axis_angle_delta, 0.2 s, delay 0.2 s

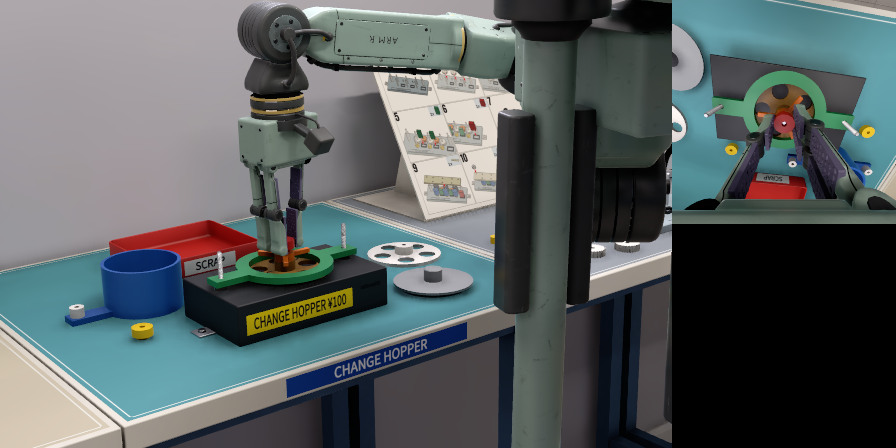R 550 236 99, 0 0 -100, -41 91 0, 23. Base. Camera -683 594 479, 91 -31 -28, -34 -94 -3

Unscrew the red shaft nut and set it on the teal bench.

position: -0.1 0.1 0.0; rotation: 0.00 0.00 1.00 53.5; gripper: 0.0
